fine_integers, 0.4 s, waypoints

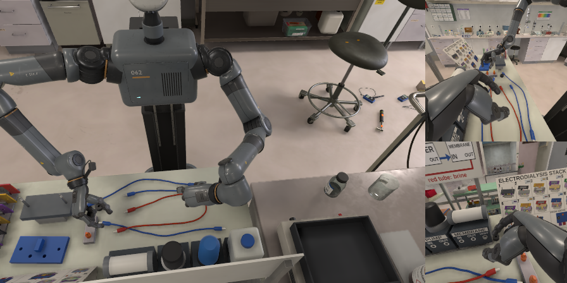R 484 -228 1001, 28 62 -73, 90 -43 -1, 19, tips 26 20 124, 26 72 125, 6 40 65, -13 38 59. L 455 78 1088, -57 -12 -81, -20 98 0, 19, tips 25 -20 124, 26 -72 125, 6 -40 65, -13 -36 61. Base. Camera 918 36 1937, -61 14 -78, 15 99 6
48389,-22823,100091,-22036,-13918,-8549,1918,2588,2038,12411,2580,7187,12467,560,4025,6463,-1304,3768,5897,45496,7797,108833,2504,-25070,814,1919,2550,-2042,12373,2583,-7223,12478,560,-4000,6490,-1281,-3561,6084,0,0,0

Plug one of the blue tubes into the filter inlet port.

48358,-22804,100114,-21955,-13947,-8658,1842,2600,2048,12405,2610,7147,12508,560,4026,6453,-1271,3774,5886,38654,259,102440,-5490,-25418,-1556,1840,2499,-1901,12404,2607,-7213,12481,560,-3904,6569,-1270,-3762,5978,-3,0,-5
